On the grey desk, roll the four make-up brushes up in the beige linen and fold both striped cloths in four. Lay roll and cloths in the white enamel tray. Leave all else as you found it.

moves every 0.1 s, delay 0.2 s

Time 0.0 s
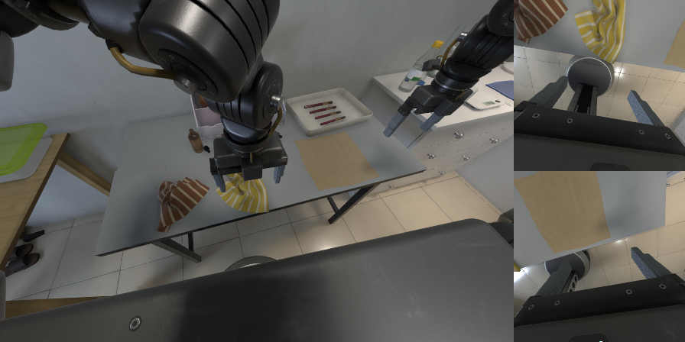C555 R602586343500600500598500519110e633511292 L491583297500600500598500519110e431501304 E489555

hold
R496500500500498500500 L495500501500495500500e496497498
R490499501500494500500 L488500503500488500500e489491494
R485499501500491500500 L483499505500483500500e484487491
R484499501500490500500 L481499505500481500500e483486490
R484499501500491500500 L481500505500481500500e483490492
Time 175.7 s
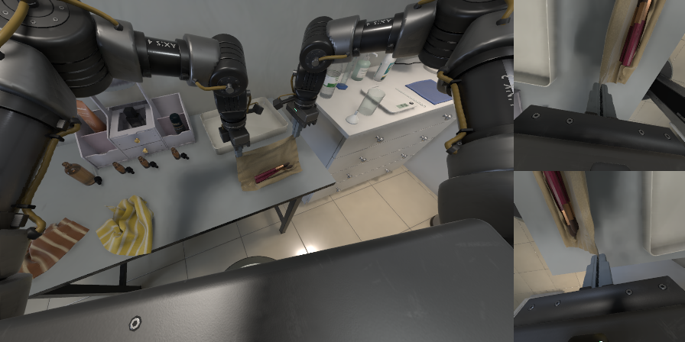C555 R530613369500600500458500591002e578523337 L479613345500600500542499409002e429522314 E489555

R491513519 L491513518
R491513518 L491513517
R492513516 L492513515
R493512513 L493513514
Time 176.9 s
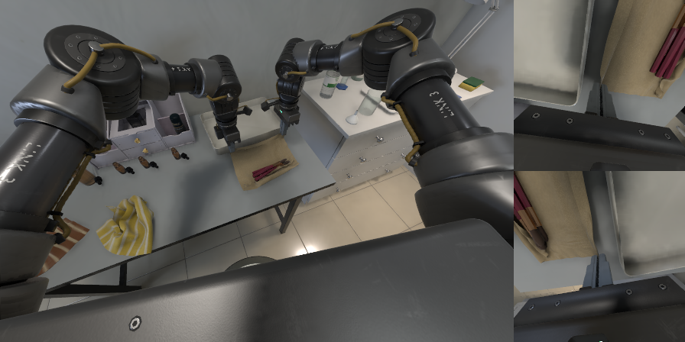C555 R522628386500600500458500591002e560536342 L470628362500600500542500409002e434535317 E489555

hold
hold
R499507503 L499507502
R498514505 L498514504
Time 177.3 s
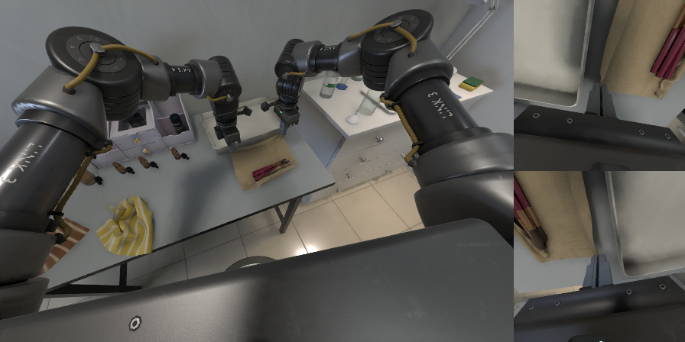C555 R522628386500600500458500591002e560536342 L470628362500600500542500409002e434535317 E489555

R497517505 L498517505
R498515504 L498515504
R499513501 L499513502
R499511500 L500511500
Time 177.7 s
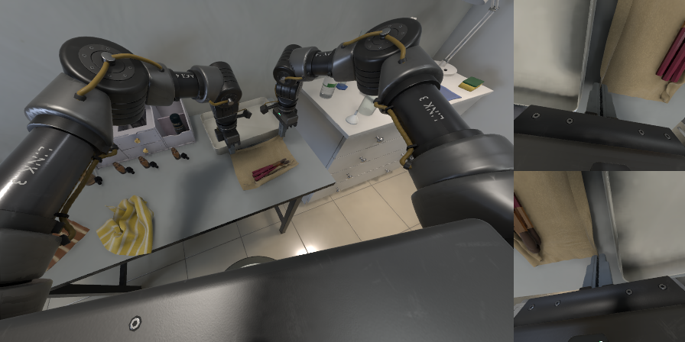C555 R521632387500600500458500591002e557539342 L469632363500600500542500409002e435538317 E489555

R500508500e497502500 L500508500
R500507500500500500510 L500507500500500500510
R500503500500500500506 L499504500500500500506
hold
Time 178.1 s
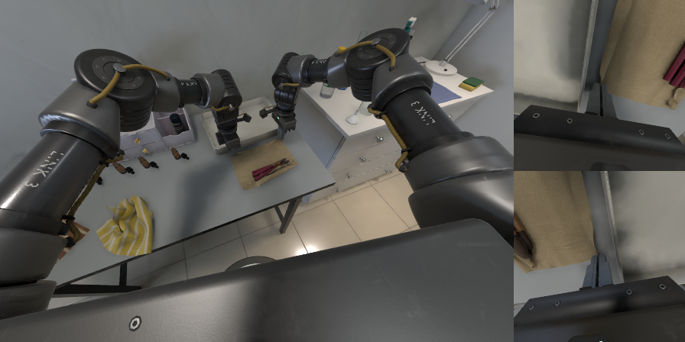C555 R521637388500600500458500591002e556542343 L469637364500600500542500409002e435542317 E489555

hold
hold
hold
R500500500500500500506 L500500499500500500506
